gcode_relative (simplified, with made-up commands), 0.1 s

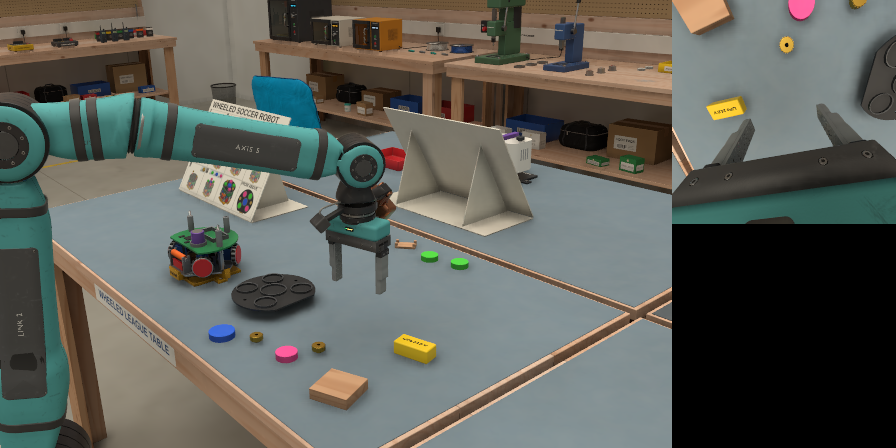R 609 -192 115, 0 1 -100, -30 95 1, 88. Base. Camera -100 -1189 670, 52 78 -34, 82 -57 -4

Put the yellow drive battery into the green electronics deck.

G91 G1 X6.6 Y-23.7 Z-5.2
